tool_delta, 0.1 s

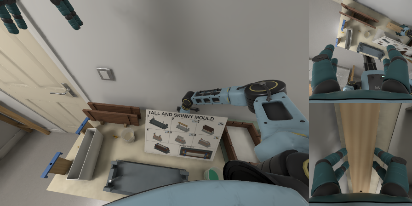R 205 666 416, 1 100 6, -10 6 -99, 54, tips 19 -35 130, 19 35 131, -19 35 131, -19 -35 131. L -266 71 315, 0 100 0, 97 0 23, 112, tips 19 66 131, 19 -66 131, -19 -66 131, -19 66 131. Base. Head -13 50. Camera 1574, 0 77 64, 100 0 0

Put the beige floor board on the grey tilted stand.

R500497435500500500485t500509499i500482497m500482497r500520496 L499500500 B500500500 E500500
